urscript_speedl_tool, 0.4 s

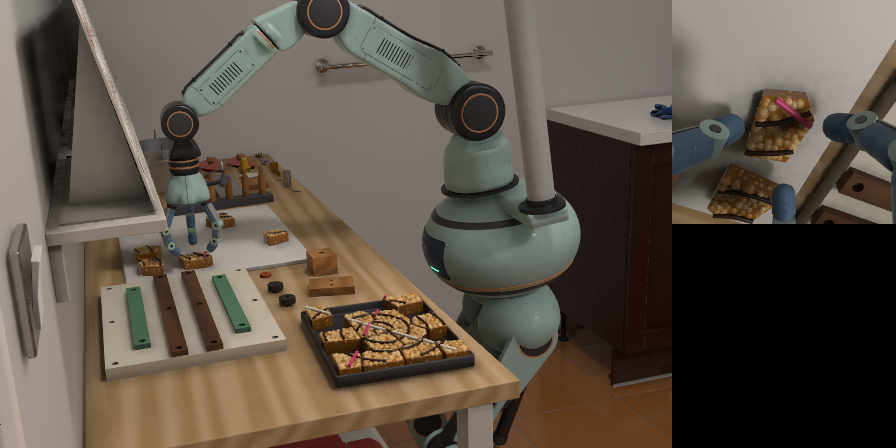R -318 509 1651, 0 100 0, 18 0 -98, 61, tips 0 -39 146, 33 19 147, -34 19 147. Base. Camera 1418, -2 28 96, 100 6 0

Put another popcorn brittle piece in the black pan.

speedl(in_tool([0.001, 0.002, 0.054, 0.00, 0.00, 0.00]), a=5)
rq_move(141)
set_thumb([0.000, 0.000, 0.000])
set_index([0.000, 0.000, 0.000])
set_middle([0.000, 0.000, 0.000])
set_base([0.000, 0.000, 0.000])
